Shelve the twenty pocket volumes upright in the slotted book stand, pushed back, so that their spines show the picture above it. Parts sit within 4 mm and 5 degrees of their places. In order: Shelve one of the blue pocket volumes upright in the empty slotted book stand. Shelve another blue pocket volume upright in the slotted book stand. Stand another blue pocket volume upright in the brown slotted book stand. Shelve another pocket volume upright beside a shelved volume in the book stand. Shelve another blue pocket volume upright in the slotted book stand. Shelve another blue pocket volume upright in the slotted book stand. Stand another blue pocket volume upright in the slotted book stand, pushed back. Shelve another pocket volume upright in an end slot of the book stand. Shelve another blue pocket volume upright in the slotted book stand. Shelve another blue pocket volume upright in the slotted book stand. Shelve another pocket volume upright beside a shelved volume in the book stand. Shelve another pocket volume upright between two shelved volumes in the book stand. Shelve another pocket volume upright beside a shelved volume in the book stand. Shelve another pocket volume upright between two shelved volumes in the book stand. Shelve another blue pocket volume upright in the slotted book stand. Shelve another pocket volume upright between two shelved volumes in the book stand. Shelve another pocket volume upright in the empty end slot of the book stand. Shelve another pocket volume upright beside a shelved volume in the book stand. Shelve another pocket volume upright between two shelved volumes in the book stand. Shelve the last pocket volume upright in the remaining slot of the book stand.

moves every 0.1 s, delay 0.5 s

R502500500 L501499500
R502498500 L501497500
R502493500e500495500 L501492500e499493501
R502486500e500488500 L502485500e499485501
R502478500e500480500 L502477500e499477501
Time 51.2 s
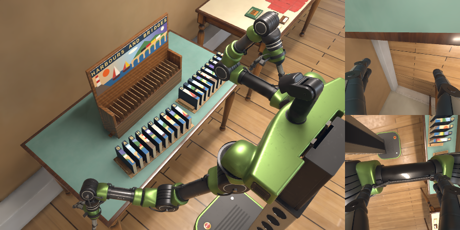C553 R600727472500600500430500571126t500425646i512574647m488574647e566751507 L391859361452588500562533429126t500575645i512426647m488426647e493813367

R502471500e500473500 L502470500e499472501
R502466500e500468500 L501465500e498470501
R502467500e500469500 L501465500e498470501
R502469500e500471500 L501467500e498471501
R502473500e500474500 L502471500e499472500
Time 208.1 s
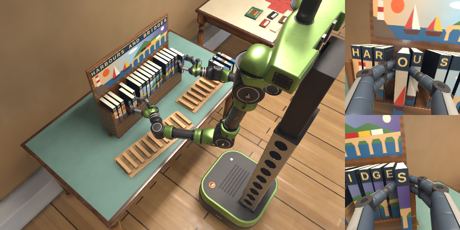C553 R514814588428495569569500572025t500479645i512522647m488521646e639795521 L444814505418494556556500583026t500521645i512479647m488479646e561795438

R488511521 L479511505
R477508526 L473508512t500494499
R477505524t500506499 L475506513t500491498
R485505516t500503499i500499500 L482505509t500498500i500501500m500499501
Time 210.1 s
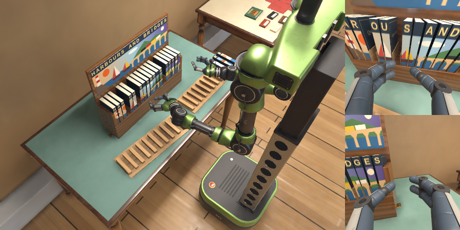C553 R539819593429502570570500571029t500476646i512523647m488522647e651794510 L476823516421538548554505584030t500524645i512477646m488477646e583794427

R548494533500499500500 L555500542491501487500
R548494534500499500500 L554500543491501487500
R546494535500499500500 L553500544491501487500
R545494534500499500500 L552500544491501487500
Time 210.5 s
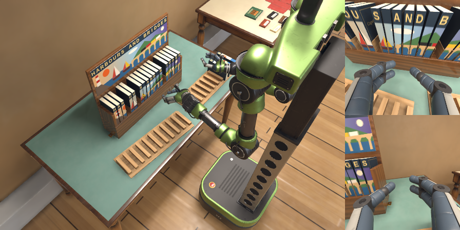C553 R554818601427501569569500573029t500476646i512523647m488522647e649793505 L495824528428553544555506583030t500524645i512477646m488477646e580794423

R542494533500498500500 L551500545490501487500
R539495530 L550500546490501487500
R535494527 L550500547490501487500
R531495524500499500500 L549500547491501487500
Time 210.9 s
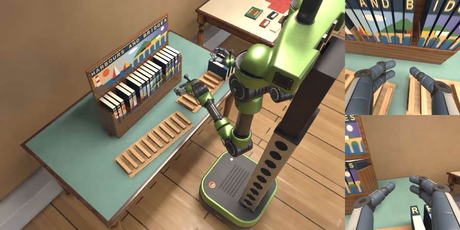C553 R569816612426501567567500574029t500476646i512523647m488522647e643794506 L512824542436567538557507582030t500524645i512477646m488477646e573795428

R526494520501498500500 L548500547491501487500
R522495517 L546500547491501487500
R518495513 L543499545491501487500
R514496509500498500500 L537499540491501487500
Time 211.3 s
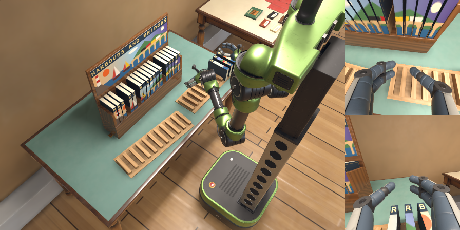C553 R582815622425501566566500575029t500476646i512523647m488522647e640795514 L528825557447579531558508581030t500524645i512477646m488477646e568795443

R510495505 L527499529491501487500
R506496502500498501500 L517499518491501488500
R503496500 L509499509492501489500
L504499503494501491500
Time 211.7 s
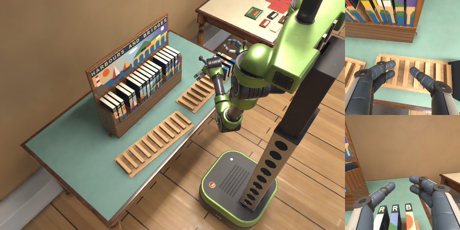C553 R590814628424500565565500576029t500476646i512523647m488522647e639795521 L543826571458588523560508579030t500524645i512477646m488477646e567792461

hold
hold
hold
R501499499
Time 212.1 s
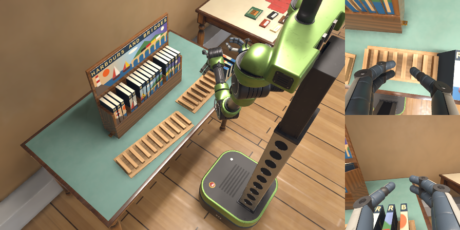C553 R592813630422500563563500578029t500476646i512523647m488522647e640795524 L550826579470594513562508578030t500524645i512477646m488477646e566787473

hold
hold
hold
hold
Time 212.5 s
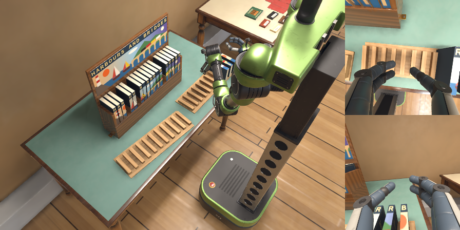C553 R592812630422500563563500578029t500476646i512523647m488522647e640795524 L551826580475596511563508577030t500524645i512477646m488477646e565786475

R500498498
R500498497 L499500498
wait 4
B501497500
B502487500
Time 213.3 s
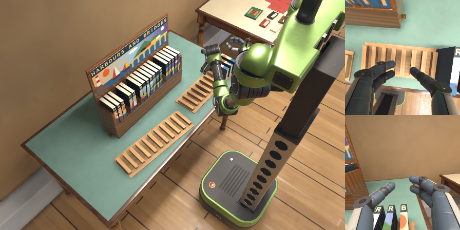C553 R592812630422500563563500578029t500476646i512523647m488522647e640795524 L551826579475596511563508577030t500524645i512477646m488477646e565786475

B504474499
B506463499
B508454499
B509449499
B509449499
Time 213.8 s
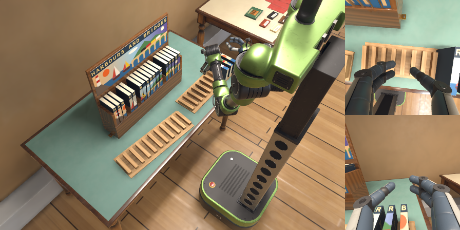C553 R593812630422500563563500578029t500476646i512523647m488522647e641795525 L551826581475596511563507578030t500524645i512477646m488477646e566786477

B509453499
L499498496500500500500 B507460499
R498497495 B505471499
B503485500
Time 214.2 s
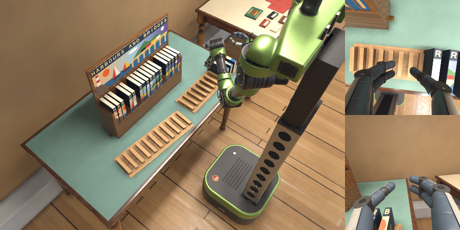C553 R603812648422500563563500578029t500476646i512523647m488522647e650795542 L561826598475596511563508577030t500524645i512477646m488477646e575786494

hold
hold
hold
hold
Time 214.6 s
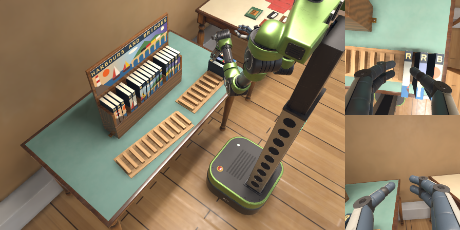C553 R612813664423500563563501577029t500476646i512523647m488522647e659795557 L571826615475596510563508577030t500524645i512477646m488477646e584786509

L503500502
hold
hold
hold
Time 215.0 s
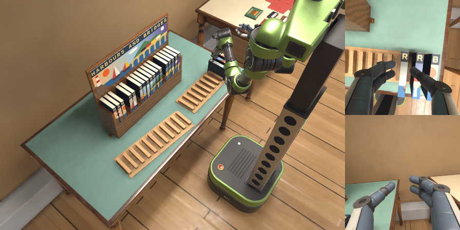C553 R612812664423500563563500577029t500476646i512523647m488522647e659795558 L570826614475596511563508577030t500524645i512477646m488477646e584786510

hold
hold
hold
hold
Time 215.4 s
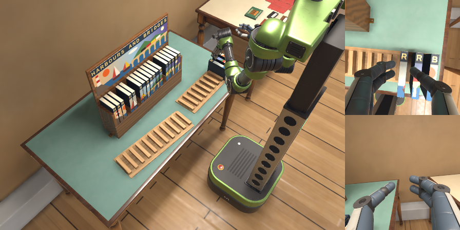C553 R613812665423500563563501577029t500476646i512523647m488522647e659795559 L571826615475596510563508577030t500524645i512477646m488477646e584786511

L501507500498500497500
L501515500496500495500
L500521500494499492500
L500522500494499492500
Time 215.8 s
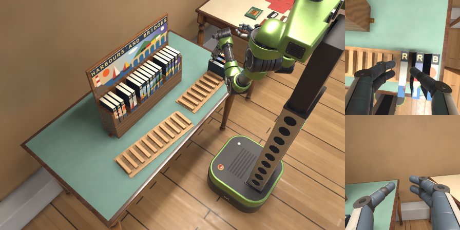C553 R612812664423500563563500577029t500476646i512523647m488522647e659795558 L571826615475596511563508577030t500524645i512477646m488477646e584786511

L500516500495499494500
hold
hold
hold
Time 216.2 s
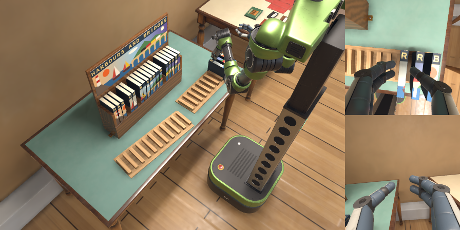C553 R612812665423500563563500577029t500476646i512523647m488522647e659795558 L571830615479597507563508577030t500524645i512477646m488477646e583785512

hold
hold
L498510499496500494500
L496520500492499489500
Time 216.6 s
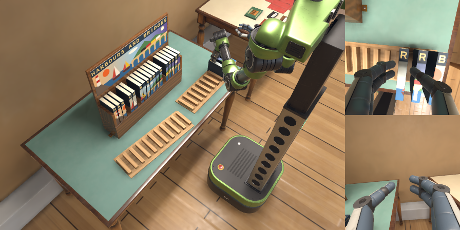C553 R612812665423500563563500577029t500476646i512523647m488522647e659795558 L571834615484599502563509577030t500524645i512477646m488477646e582784515

L495526501489499486500
L496525501489499486500t500496500i500503500m500504500
L498519500492499489500t500495500i500510500m500510500
L499512498t500495500m500505500
Lt500498500i500504500m500499500
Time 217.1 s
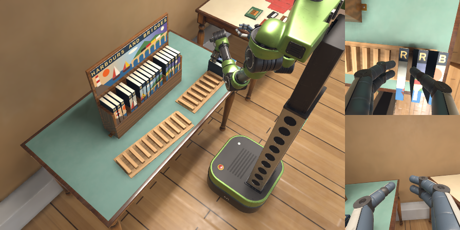C553 R612812665423500563563500577029t500476646i512523647m488522647e659795558 L571836615487599500563508577030t500524645i512477646m488477646e581782517

Lt500495499i500502499m500503499
L501501498t500486494i500509496m500511496
L501498498500500501500t500479490i500516493m500517493
L501485498502500503500t500478490i500517493m500518493
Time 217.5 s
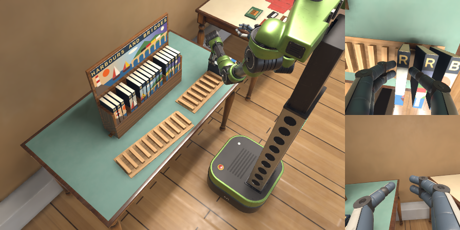C553 R612812665423500563563500577029t500476646i512523647m488522647e659795558 L570843616501599489564508577022t500520645i512482647m488482647e577777524

L501470498504500505500i500518493m500518493
L500455497507500508500
L498450493508500510500m500519493
L491450483510500512500
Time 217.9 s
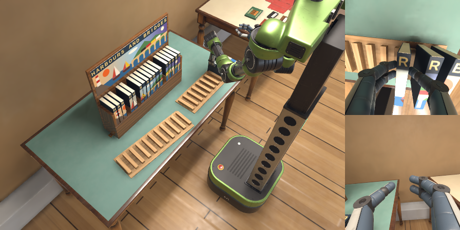C553 R612812665423500563563500577029t500476646i512523647m488522647e659795558 L570844615502599488563508577019t500518645i512482646m488482646e577777524

L482456472510500513500
L471463459511500513500
L462470449510500514500
L458476442510500514500
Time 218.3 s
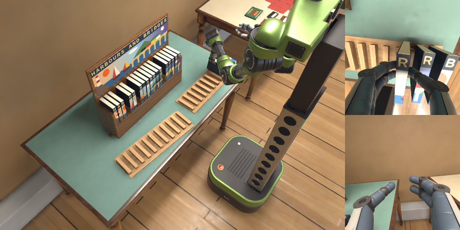C553 R612812665423500563563500577029t500476646i512523647m488522647e659795558 L570836615496600493563508577018t500517644i512483646m488482646e579781520

L456479439510499514500
L455482439510499514500
L455484439510500514500
L454487439510500514500
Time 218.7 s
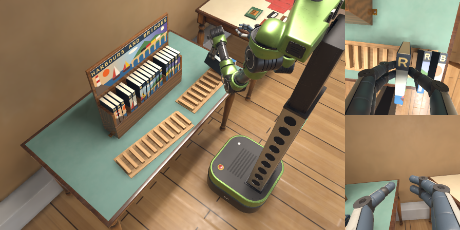C553 R612812665423500563563500577029t500476646i512523647m488522647e659795558 L563822607483598505562507578018t500517644i512483646m488482647e581788506

L454489438511500514500
L455490438511499514500
L456491438511499514500
L456493439510499514500
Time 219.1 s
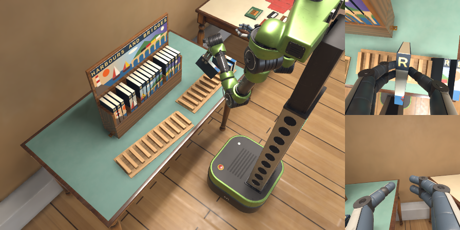C553 R612812665423500563563500577029t500476646i512523647m488522647e659795558 L549816589468593516561507579018t500517644i512483646m488482647e583794487

L455494439510500514500
L455495439510500514500
L455496439511500514500
L456497439511499515500
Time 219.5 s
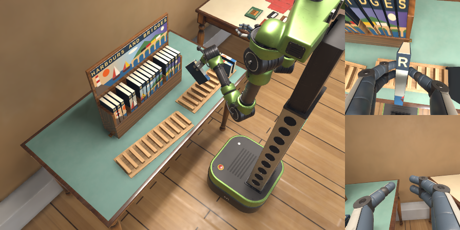C553 R612812665423500563563500577029t500476646i512523647m488522647e659795559 L534812570455585528560506580018t500517644i512483646m488482647e590795469

L456498439511499515500
L456499439511499515500
L455500439511499514500
L455500439511499514500
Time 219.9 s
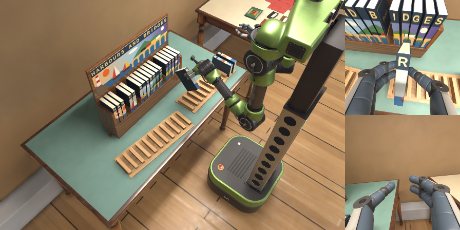C553 R612812664423500563563500577029t500476646i512523647m488522647e659795559 L519811552444574537559505580018t500517644i512482646m488482647e601794460

L455501439511499515500
L455501439511499515500
L455501439511499515500
L458501443510499514500
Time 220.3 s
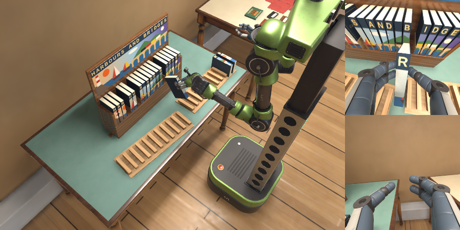C553 R612812664423500563563500577029t500476646i512523647m488522647e659795559 L504810533434560545559504581018t500517644i512482646m488482647e610793463

L463501449510499514500
L472502463510499514500
L480502477511499514500
L484502493511499514500
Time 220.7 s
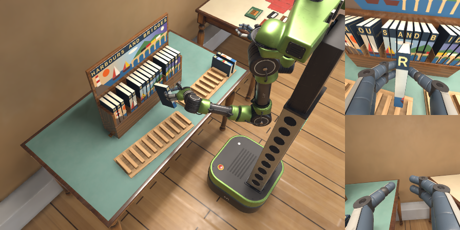C553 R612812665423500563563500577029t500476646i512523647m488522647e659795559 L490810515426543552558502581018t500517644i512482646m488482647e605794471

L484502504511499513500
L486502509509499512500
L488502509507499509500
L493500506505500506500
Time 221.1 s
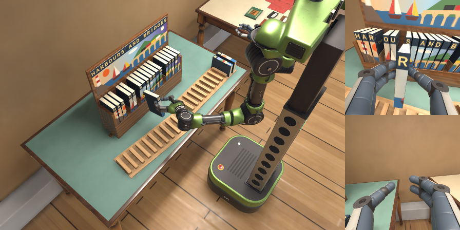C553 R612812664423500563563500577029t500476646i512523647m488522647e659795559 L478811500421525555557501582018t500517644i512482646m488482647e596795472

hold
Lt500480491i500519492m500519492
L501499500
hold
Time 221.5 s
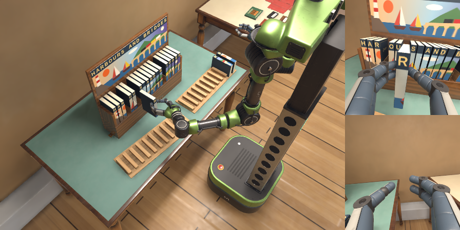C553 R612812664423500563563500577029t500476646i512523647m488522647e659795559 L473811501418508557557500582018t500517644i512482646m488482647e592795471

hold
hold
hold
hold
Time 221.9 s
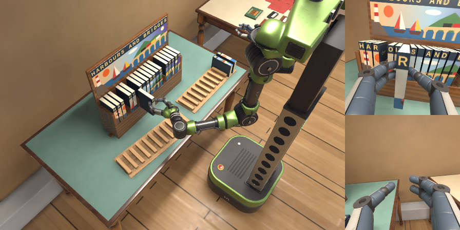C553 R612812664423500563563500577029t500476646i512523647m488522647e659795559 L471811502418503557557499582018t500518644i512482646m488483646e591795471

L501498500
hold
hold
L501499500
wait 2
L501499500500499501500
hold
L500499500500499502500
L498499501
L493499505
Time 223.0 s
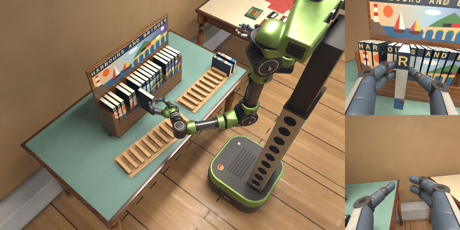C553 R612812664423500563563500577029t500476646i512523647m488522647e659795559 L471811502418503557557499582018t500518644i512482646m488483646e591795471

L489499508
L490499508
hold
hold
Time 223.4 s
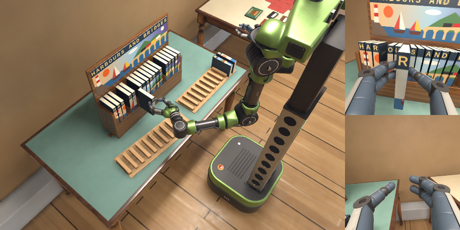C553 R612812664423500563563500577029t500476646i512523647m488522647e659795559 L471812503417503556556500583018t500518644i512482646m488483646e591795471

hold
L501498499
hold
hold
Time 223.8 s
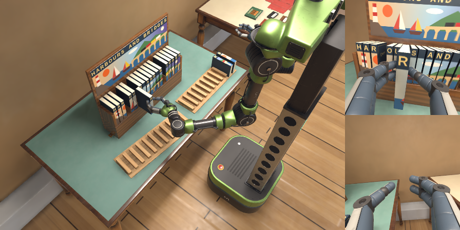C553 R612812664423500563563500577029t500476646i512523647m488522647e659795559 L468812505417502556556500583018t500518644i512482646m488483646e588795470

hold
L489500508
L477502518
L466503527
L462505531500500500500t500485494i500515494m500514495
L467504527t500495498i500505498m500505498
L477503519t500501500i500499500m500499500
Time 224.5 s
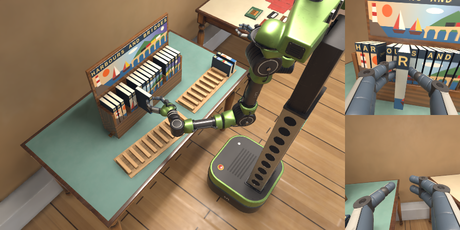C553 R612812664423500563563500577029t500476646i512523647m488522647e659795559 L467812506417502556556500583018t500518644i512482646m488483646e588795470

L488501510t500502500i500498500m500498500
L498501502t500502500i500497500m500497500
L509504492500498500500t500503500i500497500m500497500
L517510484501497500500
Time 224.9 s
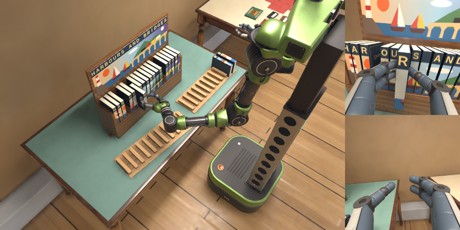C553 R612812664423500563563500577029t500476646i512523647m488522647e659795559 L456813515417502556556500583019t500518645i512482646m488483646e577794470

L513515479501496500500t500501500i500497500m500498500
L504518479501495501500t500501500i500498500m500498500
L493519485
L486517493
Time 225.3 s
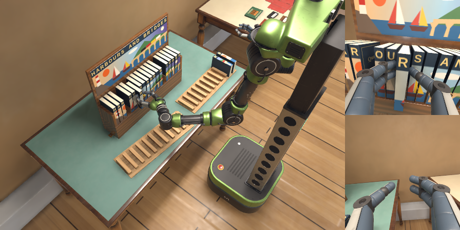C553 R612812664423500563563500577029t500476646i512523647m488522647e659795558 L453814517417502556556500583025t500521645i512479647m488479646e574794470

L479511504
L475507512t500497500
L478504512t500495500
L485503506499499499500t500498500i500501500
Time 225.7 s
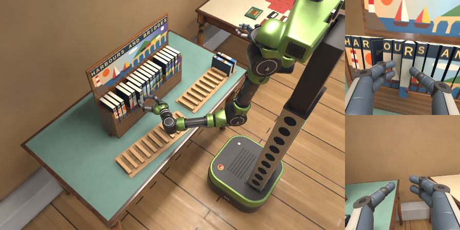C553 R612812664423500563563500577029t500476646i512523647m488522647e659795558 L456819511415501552552500585030t500524645i512477647m488477646e577794470

L495502499498499497500t500494498i500504499m500503499
L503500495496499496500t500490497i500507498m500506498
L514499497494499493500t500484496i500509498m500509498
L526498501493500491500t500483495i500508497m500508498
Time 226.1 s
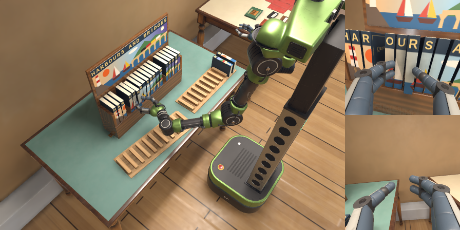C553 R613812665423500563563501577029t500476646i512523647m488522647e659795559 L450821513415500552552500585036t500529646i512477647m488477646e570793470

L540497514492501490500t500490497i500504499m500505499
L551497526491501489500t500507503i500492502m500493502
L559497536491501489500
L562497541491501489500m500492502
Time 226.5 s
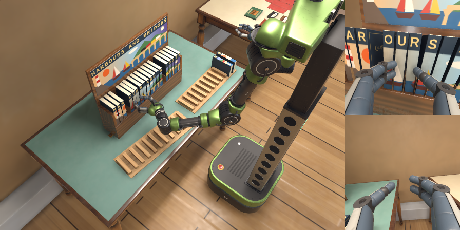C553 R612812665423500563563500577029t500476646i512523647m488522647e659795559 L450822513414506551552500586024t500523644i512483645m488482645e571794470

L563497544492501489500
L562498544492501489500
L562498545492501489500
L561498546492501489500
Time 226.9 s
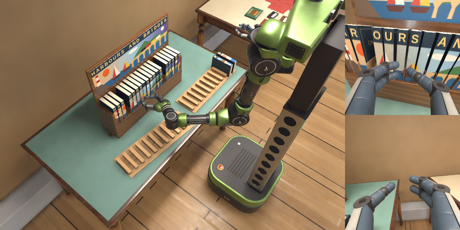C553 R612812664423500563563500577029t500476646i512523647m488522647e659795558 L464822519416521551552502585024t500521644i512480646m488481646e586795470

L560498546492501489500
L559498547492501489500
L559499548492501489500
L558499548492501489500
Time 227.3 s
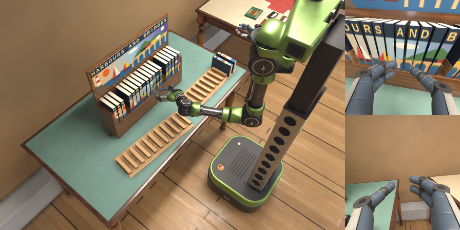C553 R612812665423500563563500577029t500476646i512523647m488522647e659795559 L484822533420536549553504585030t500524645i512478646m488477646e601794467

L558499549492501488500
L557500549492502488500
L556500550492502488500
L555501551492501488500
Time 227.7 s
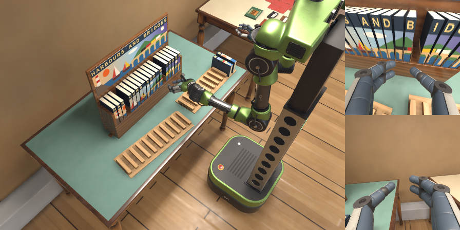C553 R612812665423500563563500577029t500476646i512523647m488522647e659795559 L503822549426550545554506584030t500524645i512478646m488477646e605793459

L555502551491501488500
L555502552491501488500
L554503552491501488500
L553503553492501488500
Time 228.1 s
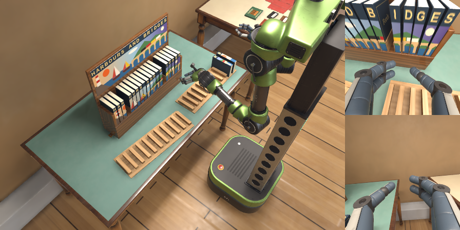C553 R612812665423500563563500577029t500476646i512523647m488522647e659795559 L521823564433562540556507582030t500524645i512478646m488477646e599794457

L553504553492501488500
L552504554492501488500
L552506554491501488500
L551506554491501488500
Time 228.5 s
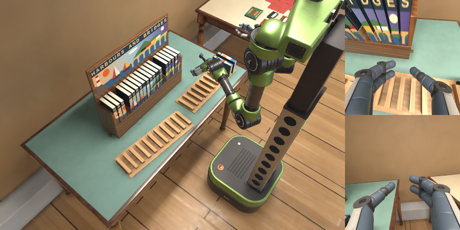C553 R612812665423500563563500577029t500476646i512523647m488522647e659795559 L538824581442574534558508581030t500524645i512478646m488477646e590795468

L550507555492501488500
L548507554492501488500
L545508551492501488500
L540509545492501488500
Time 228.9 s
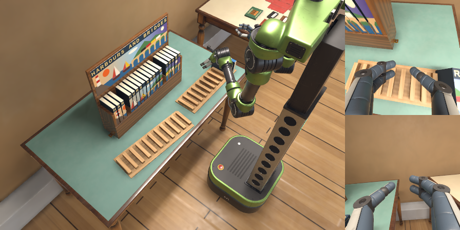C553 R612812665423500563563500577029t500476646i512523647m488522647e659795558 L555826598452583527559508580030t500524645i512478646m488477646e587794485

L530510533492501488500
L518509521492501488500
L509509510493501490500
L504507503495501492500
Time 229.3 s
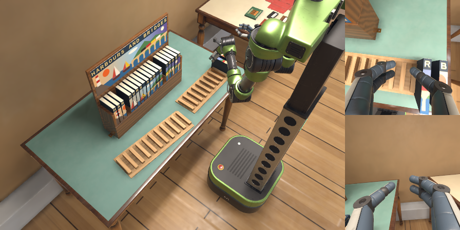C553 R612812665423500563563500577029t500476646i512523647m488522647e659795558 L570829615463591519561509579030t500524645i512478646m488477646e587789505

L501505500497501494500
hold
hold
hold
